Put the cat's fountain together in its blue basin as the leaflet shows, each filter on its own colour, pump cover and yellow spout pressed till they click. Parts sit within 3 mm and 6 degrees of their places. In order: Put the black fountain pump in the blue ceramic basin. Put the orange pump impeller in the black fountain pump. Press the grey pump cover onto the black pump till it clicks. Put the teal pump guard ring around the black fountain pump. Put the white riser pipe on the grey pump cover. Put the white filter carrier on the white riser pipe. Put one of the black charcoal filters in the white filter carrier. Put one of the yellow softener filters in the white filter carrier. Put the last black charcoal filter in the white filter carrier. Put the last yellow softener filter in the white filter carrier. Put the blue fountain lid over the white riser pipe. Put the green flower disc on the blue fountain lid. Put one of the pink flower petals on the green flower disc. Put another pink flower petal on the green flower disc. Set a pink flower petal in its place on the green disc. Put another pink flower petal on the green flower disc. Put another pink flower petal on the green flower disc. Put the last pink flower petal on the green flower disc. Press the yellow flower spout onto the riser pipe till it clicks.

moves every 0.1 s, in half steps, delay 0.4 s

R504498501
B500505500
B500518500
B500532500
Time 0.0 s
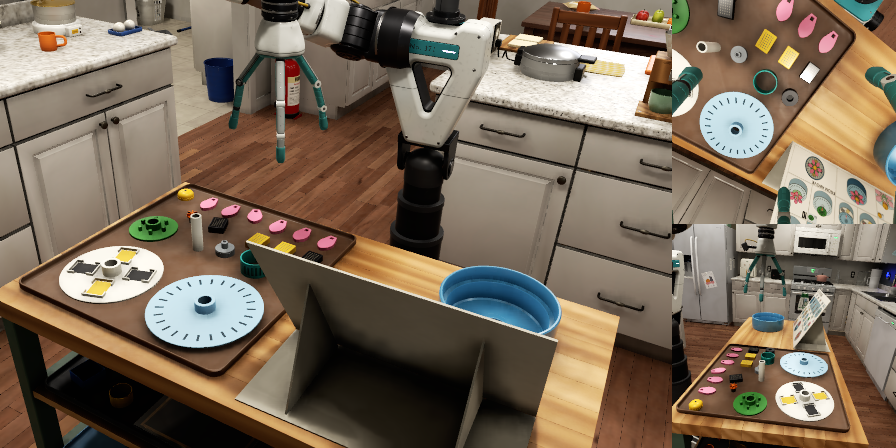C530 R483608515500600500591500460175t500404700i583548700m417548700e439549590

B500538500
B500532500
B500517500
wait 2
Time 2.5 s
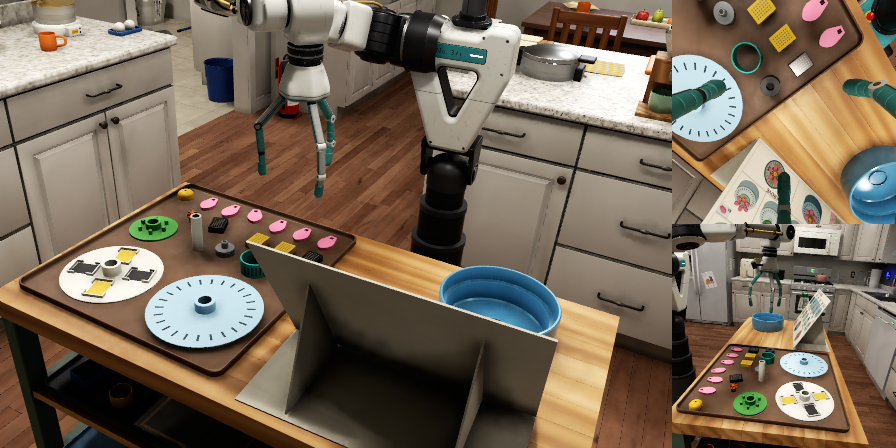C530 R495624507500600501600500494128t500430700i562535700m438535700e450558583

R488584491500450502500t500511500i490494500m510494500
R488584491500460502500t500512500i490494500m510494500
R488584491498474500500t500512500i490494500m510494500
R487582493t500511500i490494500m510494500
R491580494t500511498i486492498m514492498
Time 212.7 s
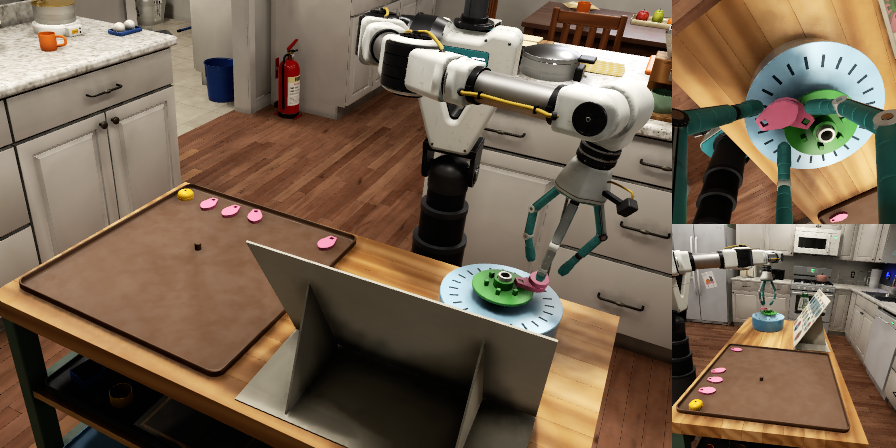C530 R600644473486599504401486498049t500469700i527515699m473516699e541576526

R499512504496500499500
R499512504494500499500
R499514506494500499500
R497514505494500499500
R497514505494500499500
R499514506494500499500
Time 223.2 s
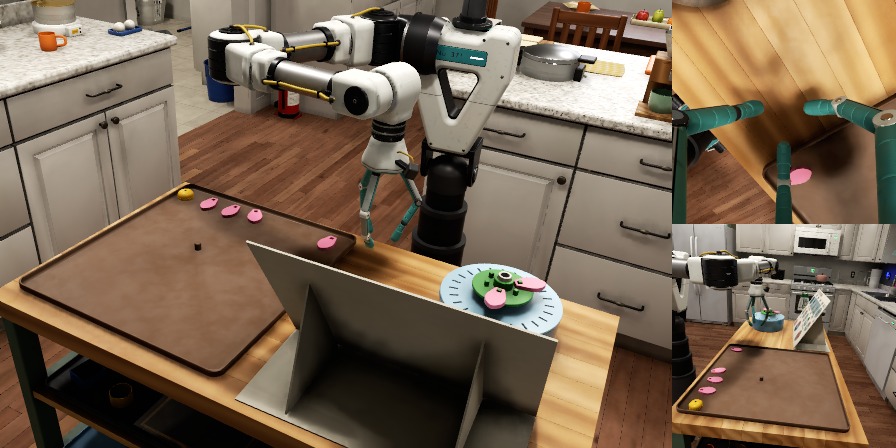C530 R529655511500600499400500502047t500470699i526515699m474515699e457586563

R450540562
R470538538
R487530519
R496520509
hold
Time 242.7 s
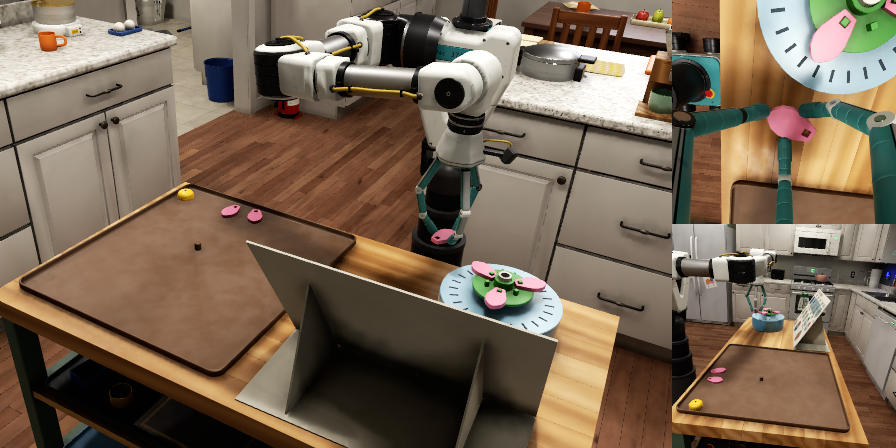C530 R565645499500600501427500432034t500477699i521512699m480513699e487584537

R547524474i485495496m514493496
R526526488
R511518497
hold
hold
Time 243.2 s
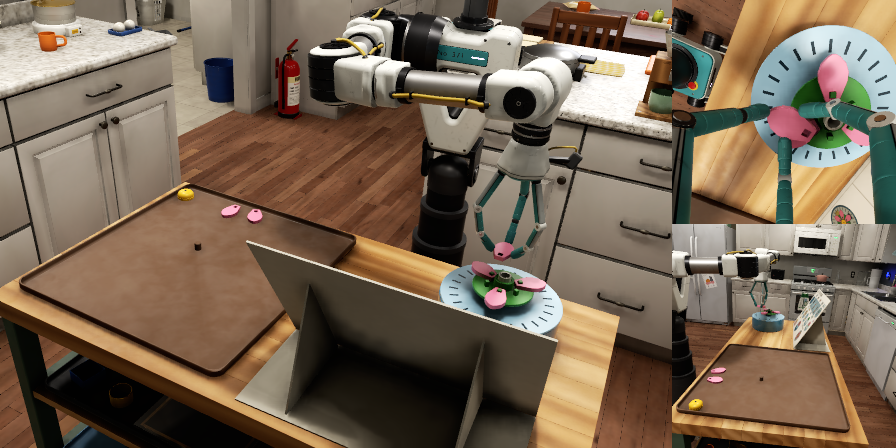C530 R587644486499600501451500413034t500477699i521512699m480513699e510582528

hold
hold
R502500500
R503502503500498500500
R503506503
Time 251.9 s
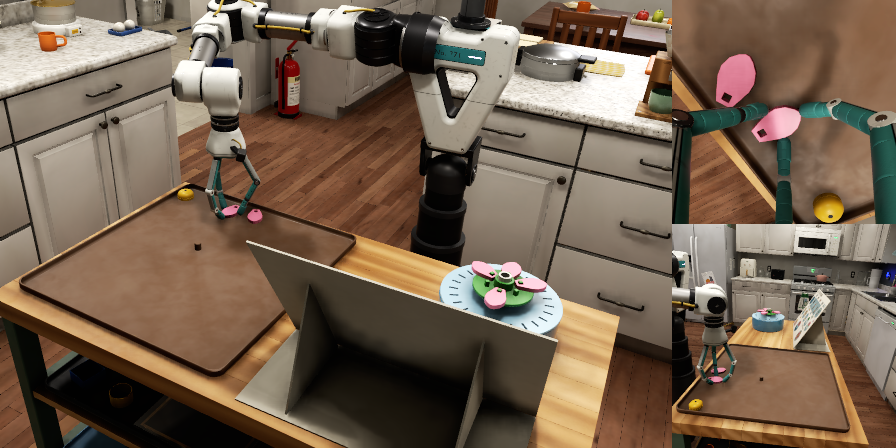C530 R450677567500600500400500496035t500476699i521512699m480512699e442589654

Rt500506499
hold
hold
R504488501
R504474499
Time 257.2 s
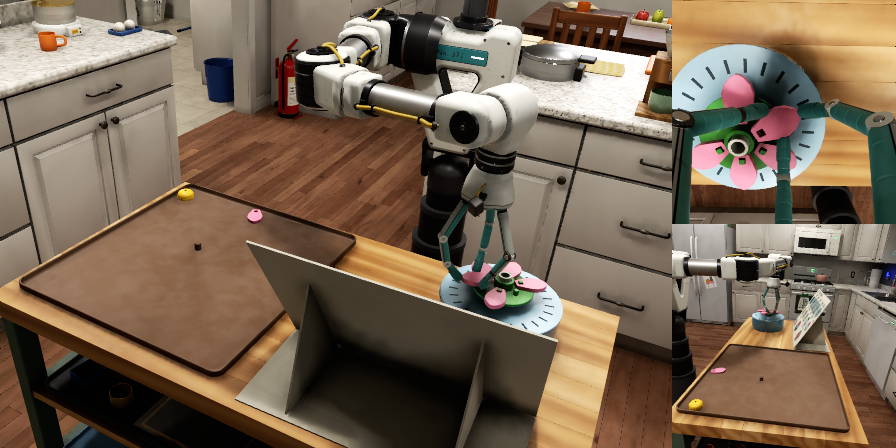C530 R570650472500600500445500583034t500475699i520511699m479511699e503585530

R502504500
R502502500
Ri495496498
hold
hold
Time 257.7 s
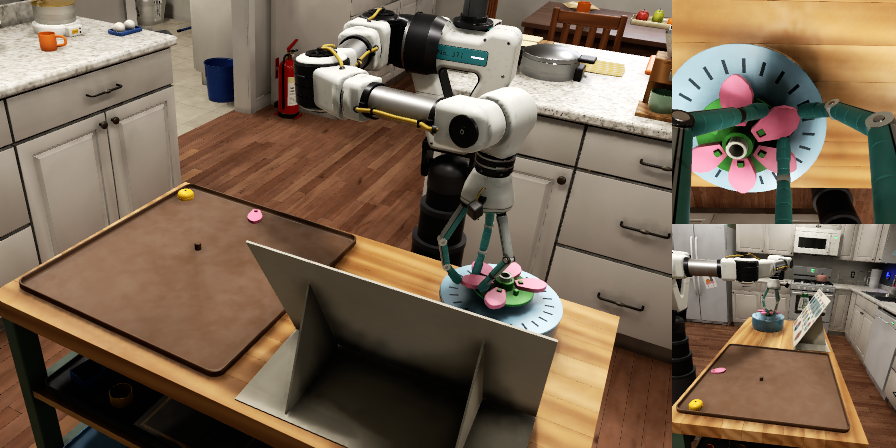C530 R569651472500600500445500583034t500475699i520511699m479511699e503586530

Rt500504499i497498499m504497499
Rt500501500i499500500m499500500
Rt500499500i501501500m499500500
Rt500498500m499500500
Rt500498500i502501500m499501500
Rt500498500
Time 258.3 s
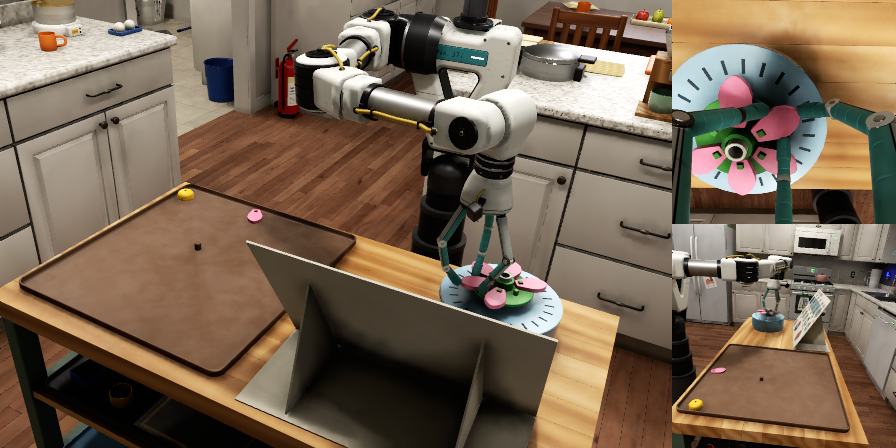C530 R569652472500600500445500583034t500475699i520511699m480512699e503586530

Rt500499500i502501500m498501500
Ri502501500m498501500
hold
Rt500499500
hold
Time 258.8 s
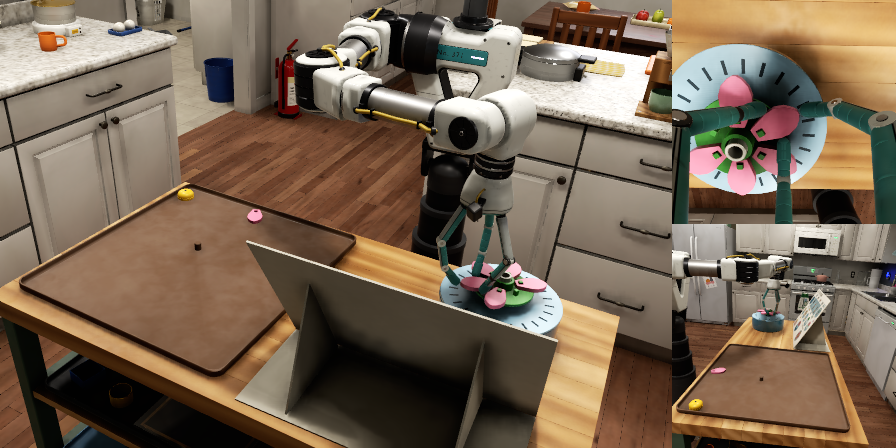C530 R569652472500600500445500583040t500472699i522513699m477513699e503586530

hold
R504488501
R503476503
R496456507
R486444517i501500500
R464450537500504500500
R441468558500506500500
R415492578500510500500
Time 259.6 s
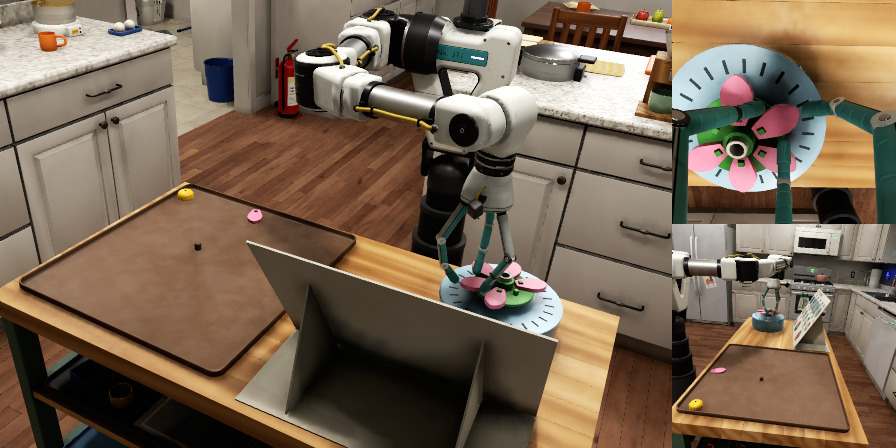C530 R569650472500600500445500583044t500471699i524514699m475514699e503586530

R397508594500512500500
R386518604502516500500
R381520609502518500500
R380518611502520500500
R380518611502522500500
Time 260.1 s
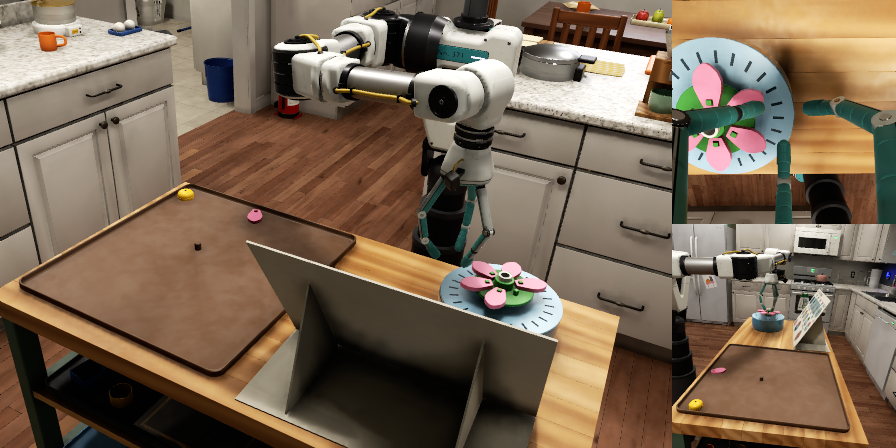C530 R559643480500600499448501585044t500471699i525514699m475514699e492582534

R382516611502522500500
R383516609502522500500
R383518609504524501500
R383522609504524501500
R381526609502524500500
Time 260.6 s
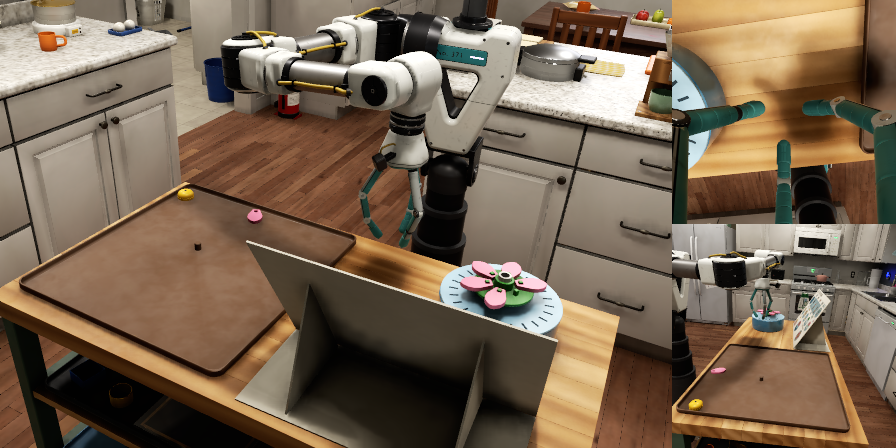C530 R536647501500600499459501591044t500471699i525514699m475514699e467586551

R383528609502524500500
R383530609502524500500
R383532609502524500500
R383532609502522500500
R383532609502522500500
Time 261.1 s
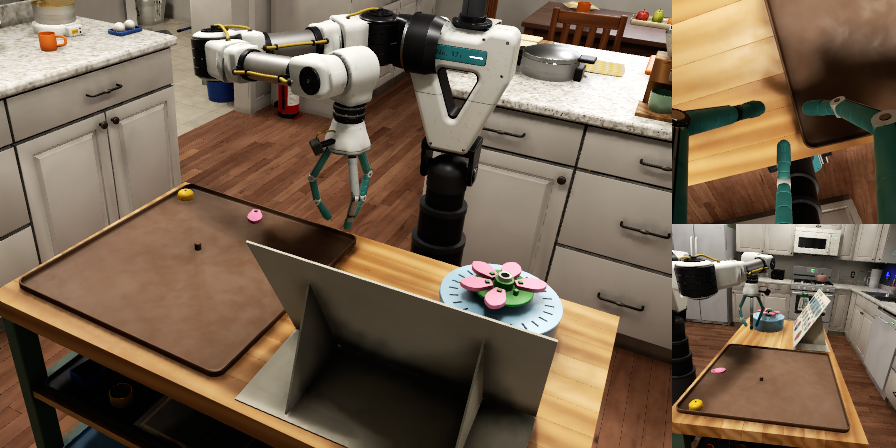C530 R512652522500600499474501596044t500471699i525514699m475514699e448590577

R385528608502520500500
R388526604501518502500
R396524596501514502500
R409524585500510502500
R428530567500508500500
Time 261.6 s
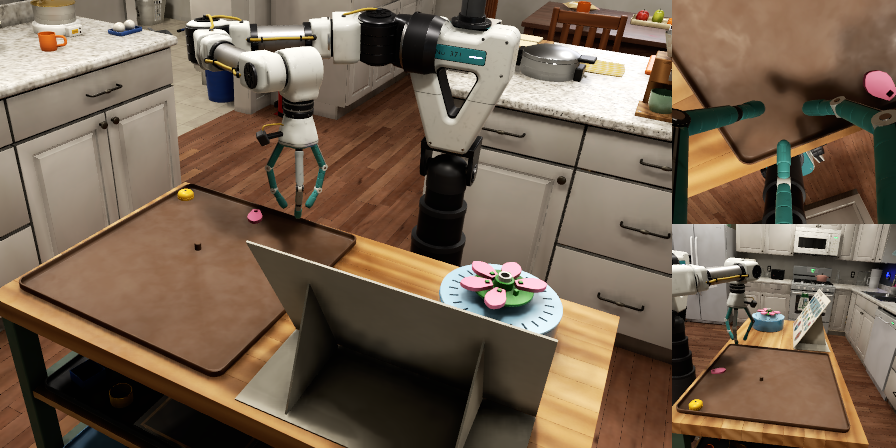C530 R489658542501600500489500599044t500471699i525514699m475514699e437592611

R446534551
R468532531
R486526517
R496518507
hold
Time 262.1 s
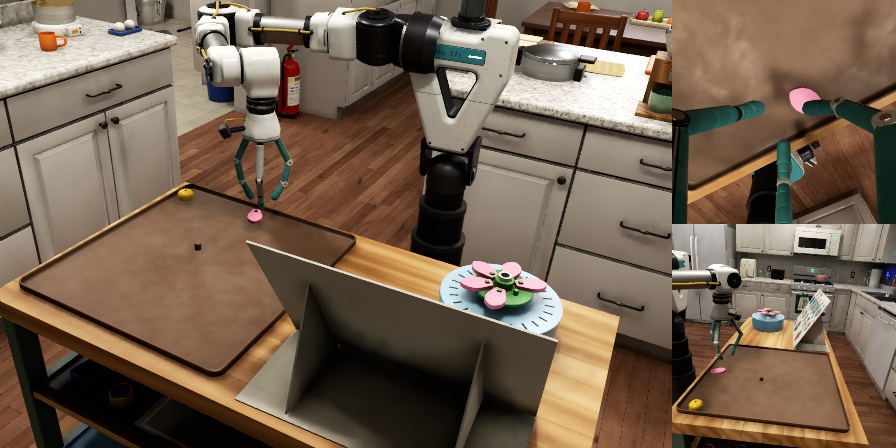C530 R470664559500600500497500600044t500471699i525514699m475514699e439590641

hold
hold
hold
R502506500t500499500i501501500m498501500
R502516500
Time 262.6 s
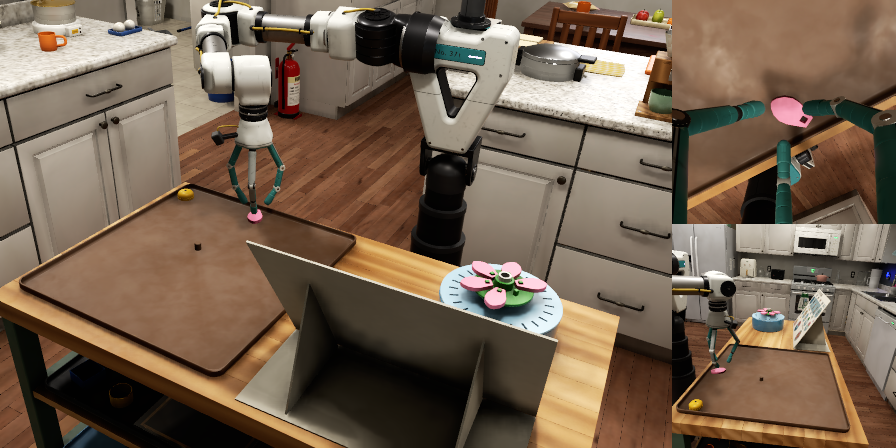C530 R466669562500600500498500600044t500471699i525514699m475514699e440590646

R501530502
R501540502
R501538502
R502530500
R502518500
hold
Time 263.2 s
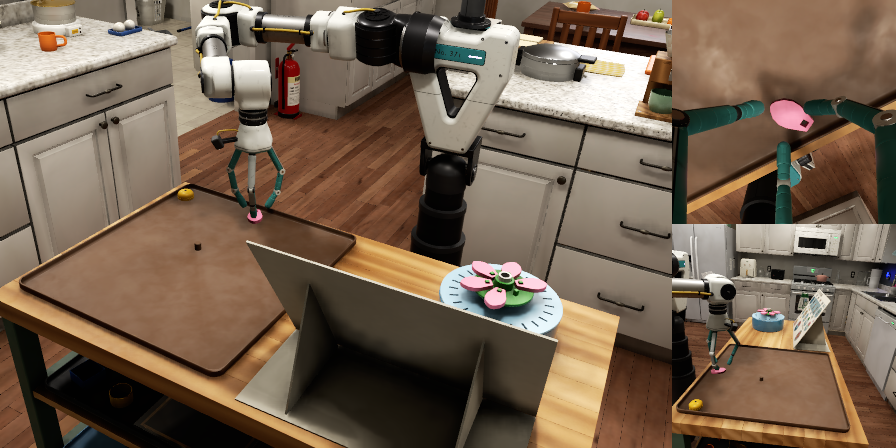C530 R466672562500600500498500600047t500470699i526515699m474515699e440590646

R502502500500500502500
hold
hold
Ri501500501
Rt500502501i499499501m502500501
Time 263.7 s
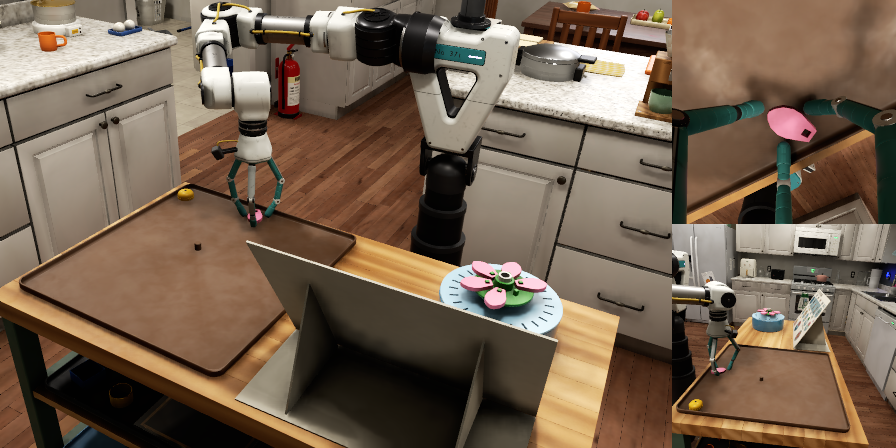C530 R466677562500600500498500600047t500470699i526515699m474515699e440591646

Rt500508500i494496500m507497500
Rt500501500i498499500m502500500
Rt500506498i492496498m508496498
Rt500510498i487493497m512493497
Rt500512497i485492496m514491496
Rm514492496
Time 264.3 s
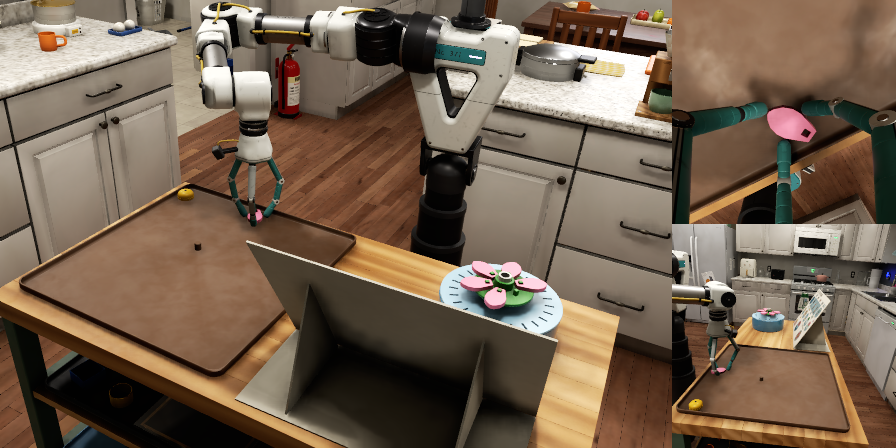C530 R466677562500600500498500600038t500475700i522513699m477513699e440591646

Rt500508498
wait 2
R504486501
R504472499
R512448493
R525430483m515494496
R553430459500496500500e487494445
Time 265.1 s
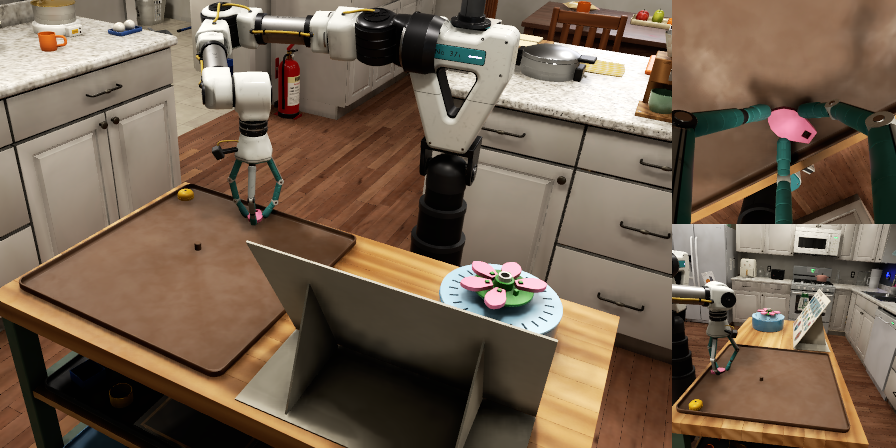C530 R466677562500600500498500600033t500478699i520511699m479512699e440591646

R582440435500492500500e482504403
R610456413502490500500e478508363
R625466401502488500500
R632468396502486500500i485494496m514493496
R635468395500484500500
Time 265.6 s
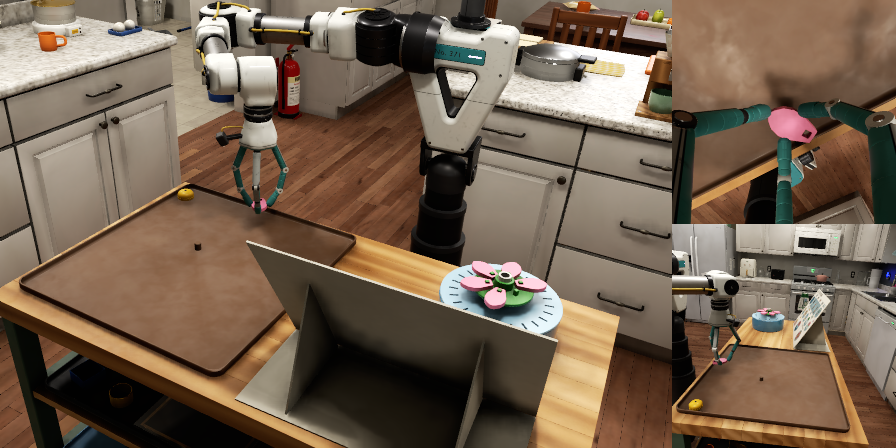C530 R470667558500600499498501600033t500478699i520511699m479513699e439591643

R635466395498484500500
R635466395498482500500
R635466393498482500500e554492328
R635466393500480500500
R635466393500480500500
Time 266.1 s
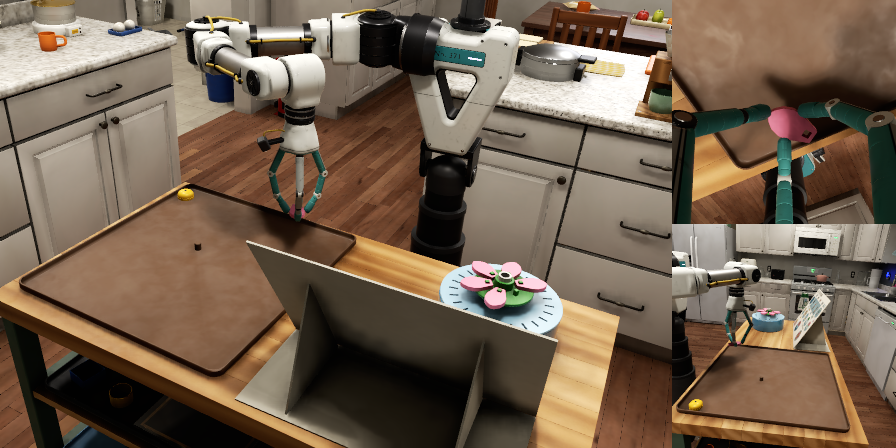C530 R494660539500600501489499599033t500478699i520511699m479512699e437593610

R637466395500480500500
R637466395498480500500
R637466395498478500500
R637468395498478500500i484495495m514494496
R635468393498480500500
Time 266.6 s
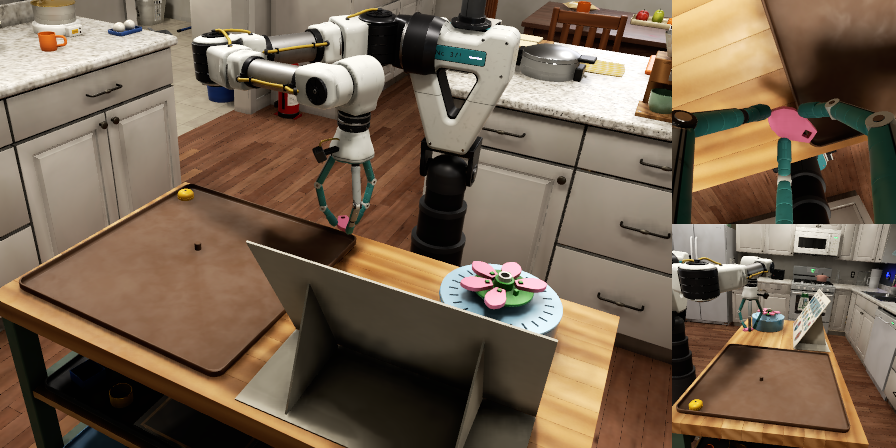C530 R519654518500600501476499597033t500478699i520511699m479512699e449591575

R635468393498480500500
R635468395498482500500
R635470395498482500500
R635472395496482499500
R635476395496484499500
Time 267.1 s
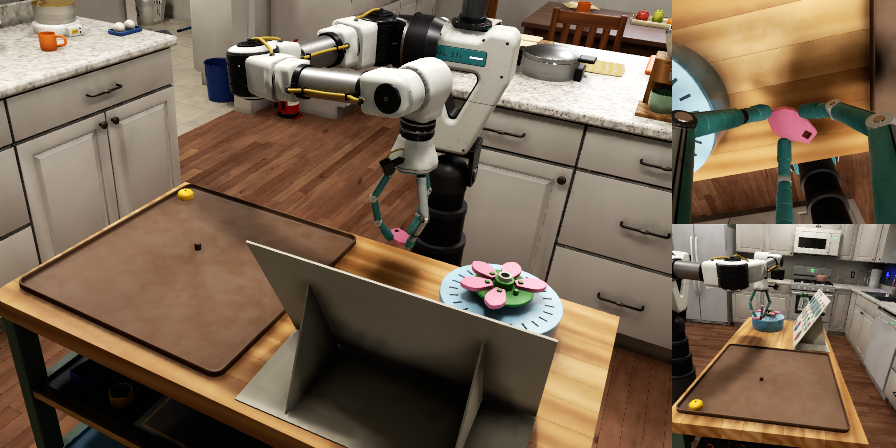C530 R545648498500600501463499593033t500478699i520512699m479513699e470588548

R632482396496486499500
R623488402498488500500m516494496
R612498412498490500500
R591510430
R569522447496494499500
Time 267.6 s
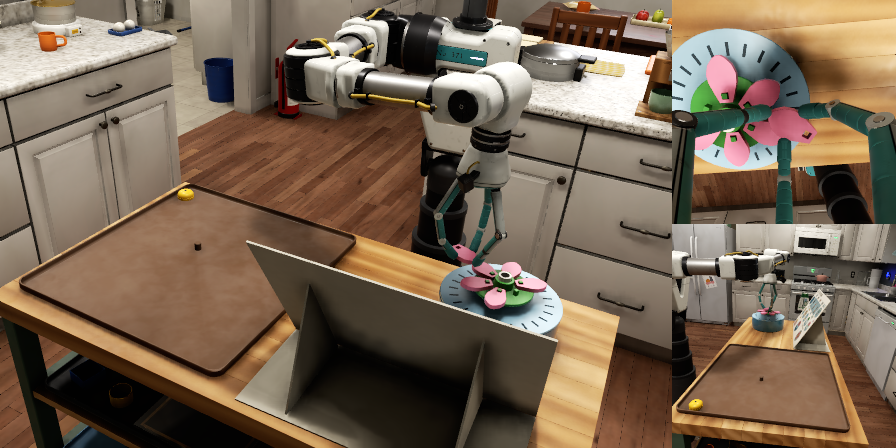C530 R571643477500600501452499588033t500478699i520512699m479513699e498583532

R541528467
R521526482
R510518494
hold
hold
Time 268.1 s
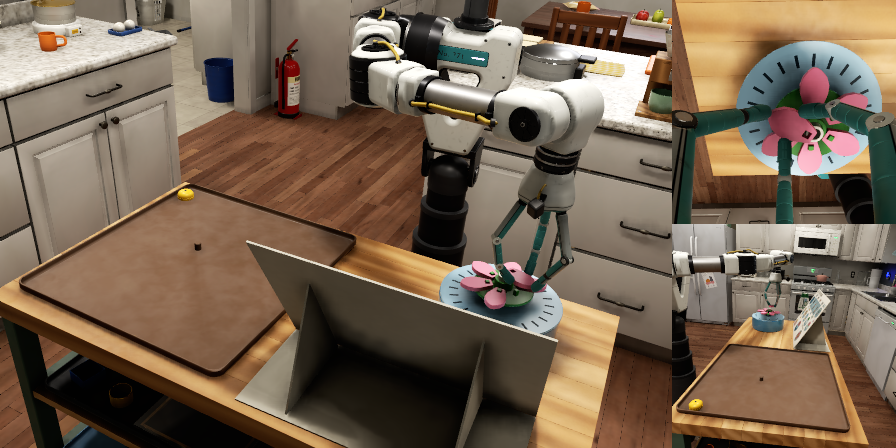C530 R590644462500600501447499585033t500479699i520512699m479513699e527581525

hold
hold
R500498502
hold
R499498504
R497498503
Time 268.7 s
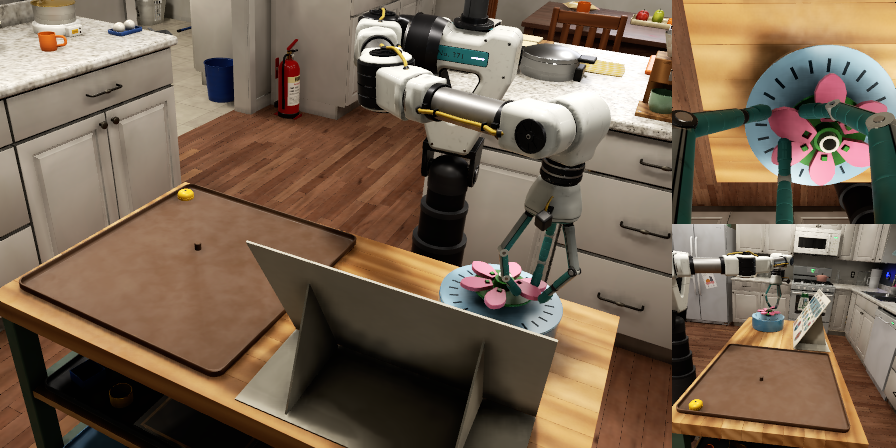C530 R592648460500600500447500584033t500479699i520512699m479513699e530583525

Rt500506498m517495495
hold
hold
R501498502500500502500m515494496
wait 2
R502500500500502500500
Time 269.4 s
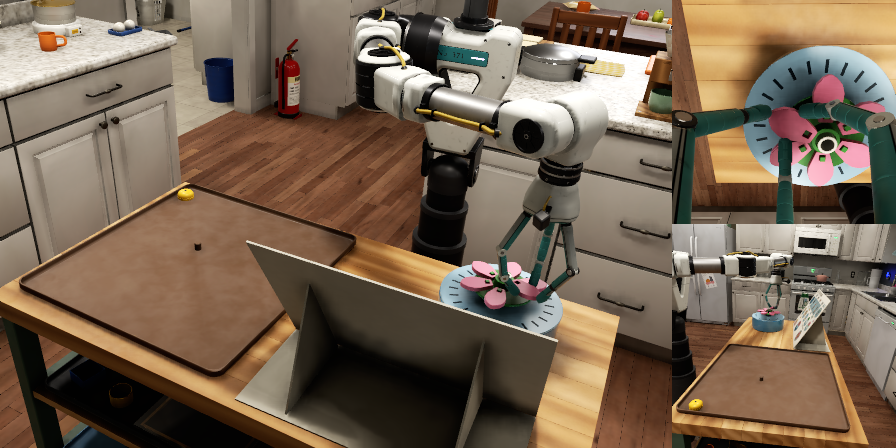C530 R591648460500600500447500585033t500479698i520512699m479514699e530583525

R502502499
R502506499
R502506500
R502506500t500506499m516494495
R501506502
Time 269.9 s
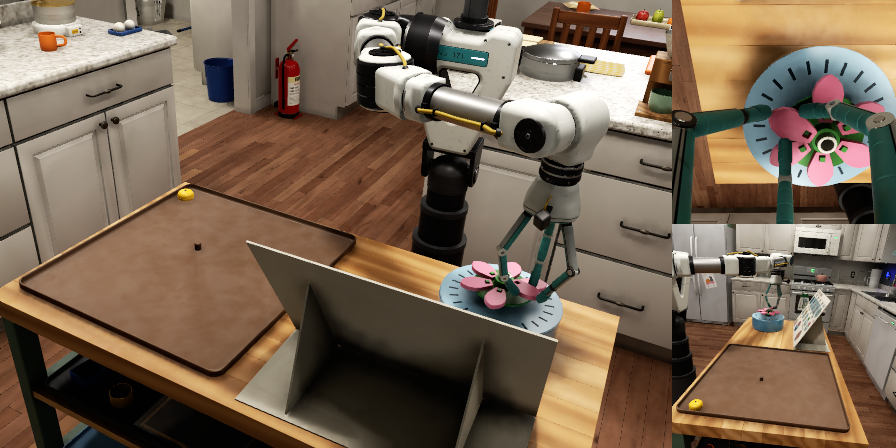C530 R591648460500600500447500585033t500479698i520512699m479514699e530583525

R501506502
R501506502
R500506502
R500506502
R500506502
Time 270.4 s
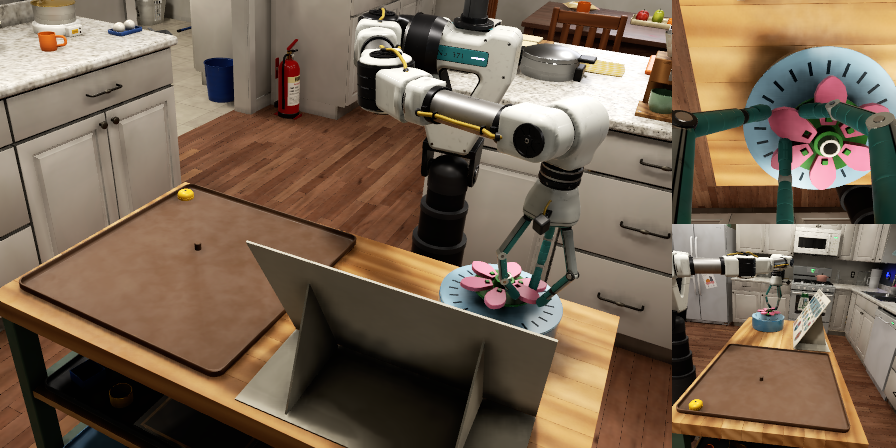C530 R591649460500600500447500585033t500479699i520512699m479514699e530584525

R501506502
R501506502
hold
Ri484495495
hold
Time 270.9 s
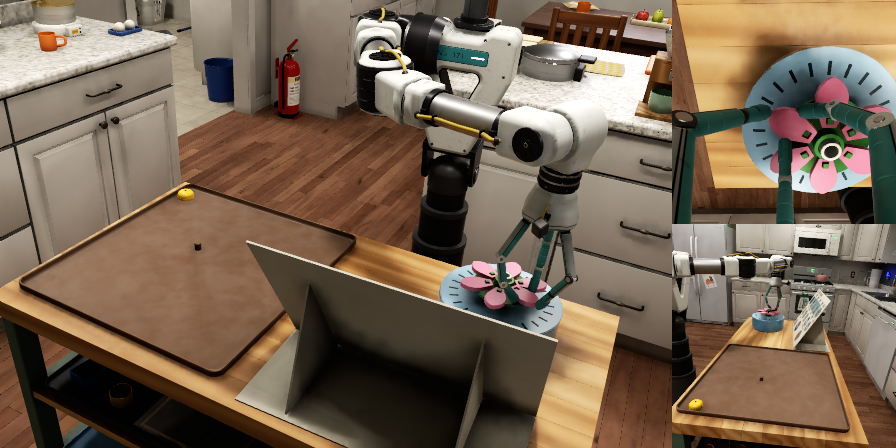C530 R591651460500600500447500585033t500479699i520512699m479514699e530585525

hold
Rt500503499i492498498m508497498
Rt500499500i500499500m500500501
Ri501500500m499500500
Rt500498500i501501500m499501500
Rt500498500i501501500m499501499
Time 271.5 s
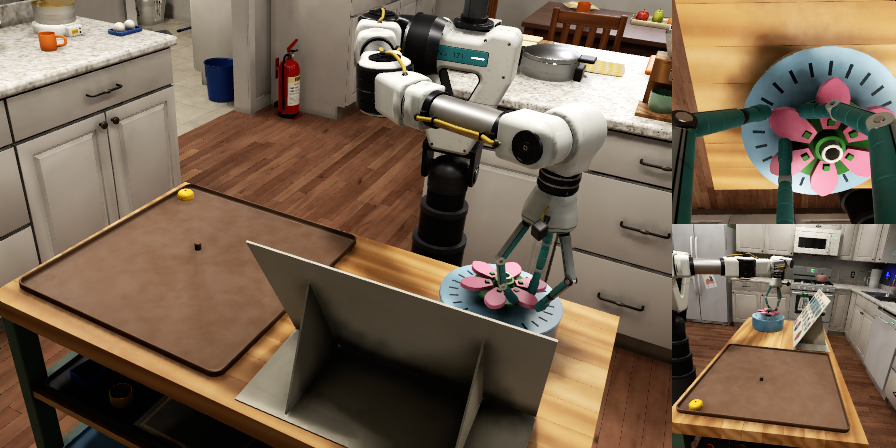C530 R591652460500600500447500585033t500479699i520512699m479514699e530585525

Rt500497500i502501500m498501500
Ri502501500
Rt500497500m499500500
hold
hold
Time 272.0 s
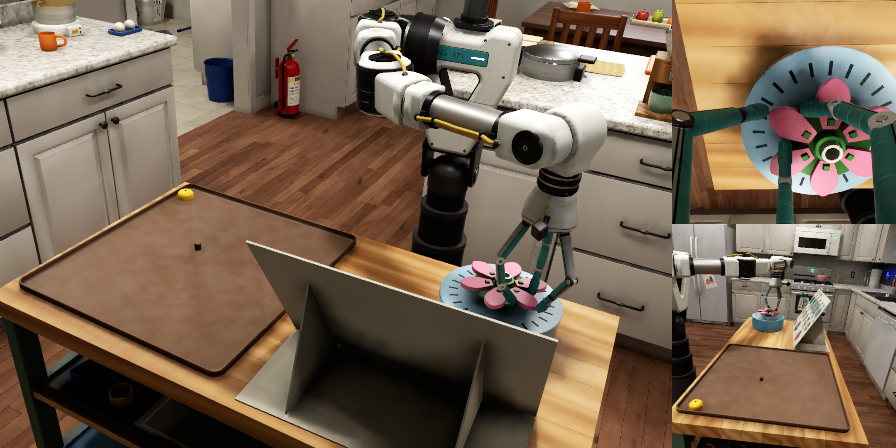C530 R591652460500600500447500585039t500475699i522514699m477515699e530585525

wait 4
R503500503
hold
Ri501500500
hold
hold
hold
R502486500
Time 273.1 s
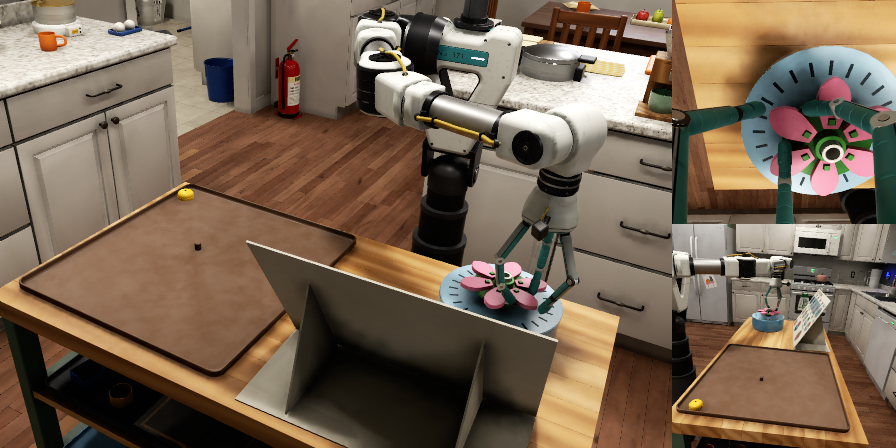C530 R591652460500600500447500585043t500472699i524514699m476515699e530585525

R500474502
R492452508
R479440520t500499501
R451444540500498500500
R423460562500496500500
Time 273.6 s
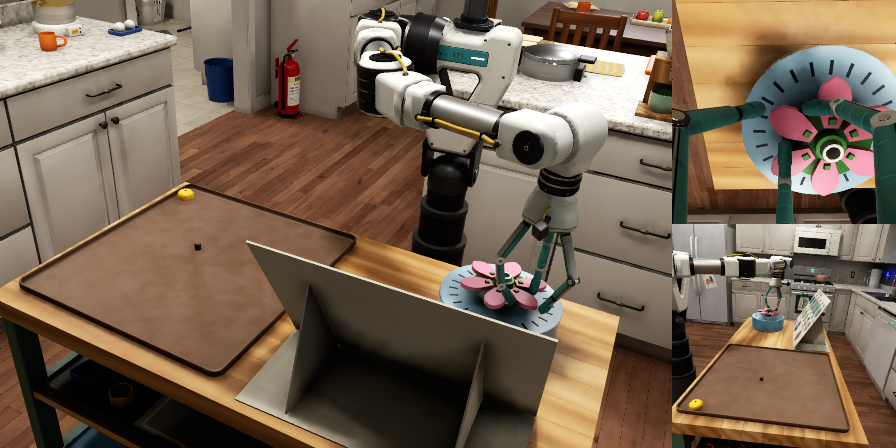C530 R591651460500600500447500585043t500472699i525514699m476515699e530585525

R394482581500494500500
R376496593502492500500
R368506602502492500500
R367510606502490500500
R367512606502490500500
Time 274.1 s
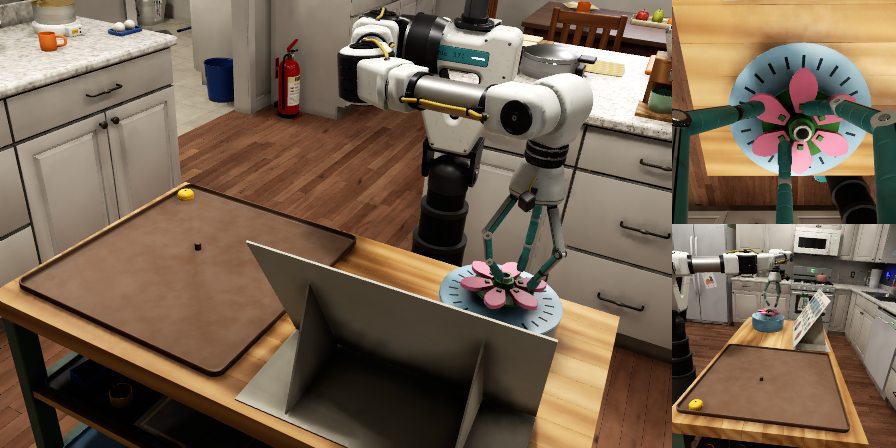C530 R584642465500600499446501584044t500471700i525514699m476515699e521581526

R367512606502488500500
R368512604504488501500
R368512604504486501500
R370512604504486501500
R370512604502486500500
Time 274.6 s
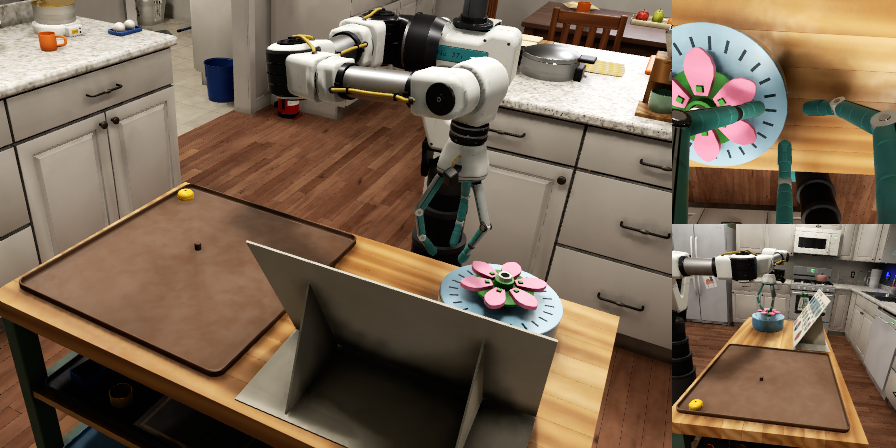C530 R558644484500600499441501581044t500471700i525514699m476515699e490583536

R370512604502486500500
R368512604502486500500
R368512604502484500500
R370514604502484500500
R370514604501484502500
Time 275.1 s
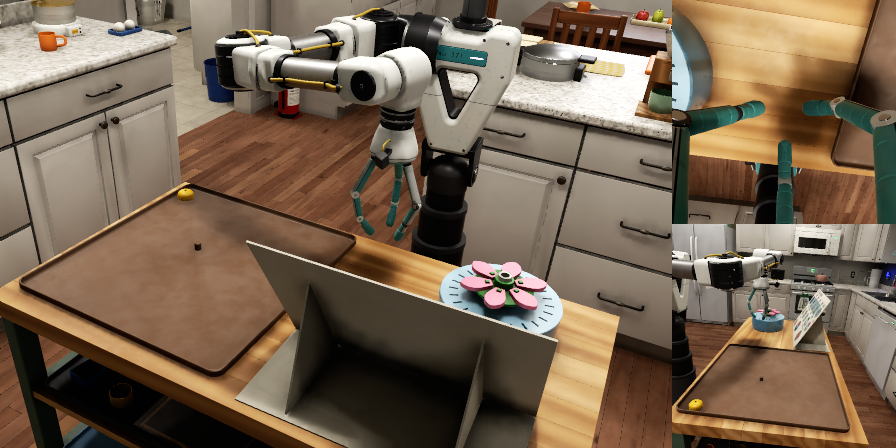C530 R532646504500600499434501575044t500471700i525514699m476515699e464587555

R370516604501484502500
R370516602501484502500
R370516602502486500500e460500682
R370518602502486500500e474496681
R370518602502486500500
